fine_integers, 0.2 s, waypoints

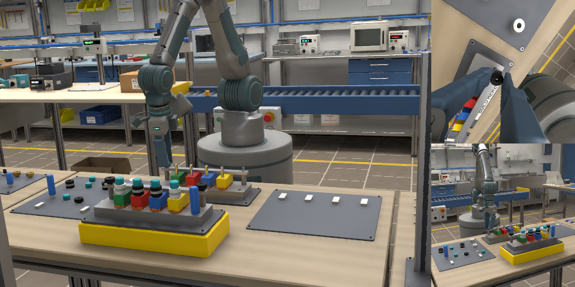R 387 -174 84, -16 -2 -99, -98 -7 16, 23. Base. Camera 1765 273 496, -95 -20 -25, -19 98 -6
38660,-17393,8382,22037,-20579,-1629,2327,0,0,0

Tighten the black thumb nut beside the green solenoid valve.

38698,-16810,8454,16332,-25675,-2081,1305,-9,4,1
